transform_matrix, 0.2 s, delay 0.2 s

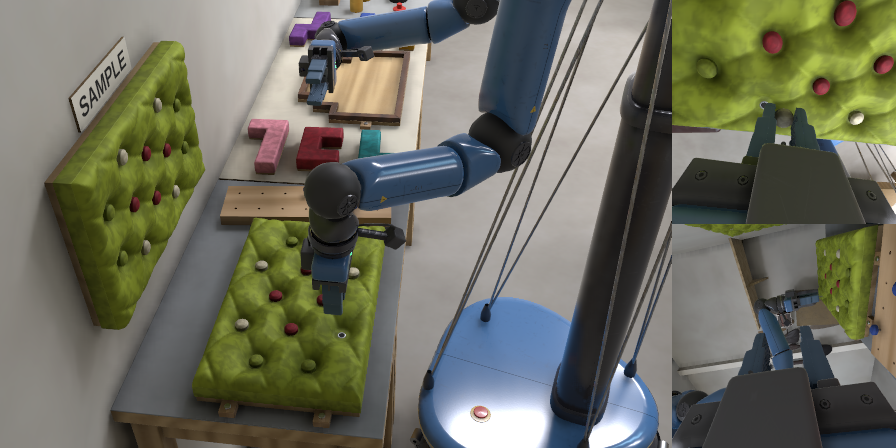R 493 100 206, -26 97 0, 0 0 -100, 36. L 278 507 93, 5 -7 -100, 26 -96 8, 20. Base. Camera -65 1231 886, 33 -71 -63, -92 -40 -3
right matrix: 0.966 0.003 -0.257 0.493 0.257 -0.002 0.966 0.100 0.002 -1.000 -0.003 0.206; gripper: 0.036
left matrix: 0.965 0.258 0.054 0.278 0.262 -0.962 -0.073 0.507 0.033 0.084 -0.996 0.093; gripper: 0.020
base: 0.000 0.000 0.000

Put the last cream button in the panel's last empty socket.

right matrix: 0.966 0.003 -0.258 0.493 0.258 0.000 0.966 0.100 0.003 -1.000 -0.001 0.206
left matrix: 0.965 0.264 -0.004 0.259 0.264 -0.965 -0.003 0.522 -0.004 0.001 -1.000 0.078; gripper: 0.000
